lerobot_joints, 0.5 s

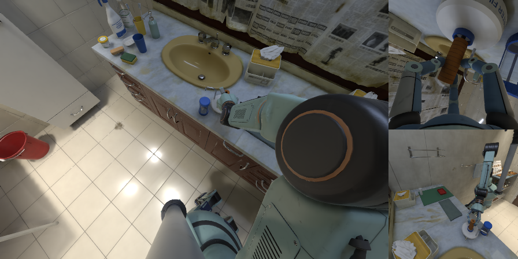R joints -55 37 111 8 -29 -103, 350 554 107, 46 67 -58, -82 57 1, 33, tips 0 -26 146, 19 14 145, -20 13 145. Torso joints 248. Camera 2 260 671, 19 34 -92, 87 -49 0
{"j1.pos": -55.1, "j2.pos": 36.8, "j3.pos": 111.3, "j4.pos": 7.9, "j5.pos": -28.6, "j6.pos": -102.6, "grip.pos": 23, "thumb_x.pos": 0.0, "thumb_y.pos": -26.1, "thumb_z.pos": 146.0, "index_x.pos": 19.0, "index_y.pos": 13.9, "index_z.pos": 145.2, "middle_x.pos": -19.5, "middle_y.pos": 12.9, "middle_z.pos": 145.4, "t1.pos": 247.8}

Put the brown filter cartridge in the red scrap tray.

{"j1.pos": -50.9, "j2.pos": 26.8, "j3.pos": 117.2, "j4.pos": 5.9, "j5.pos": -24.0, "j6.pos": -99.9, "grip.pos": 11, "thumb_x.pos": 0.0, "thumb_y.pos": -15.5, "thumb_z.pos": 141.9, "index_x.pos": 13.0, "index_y.pos": 1.9, "index_z.pos": 141.5, "middle_x.pos": -12.3, "middle_y.pos": 3.1, "middle_z.pos": 141.6, "t1.pos": 247.9}
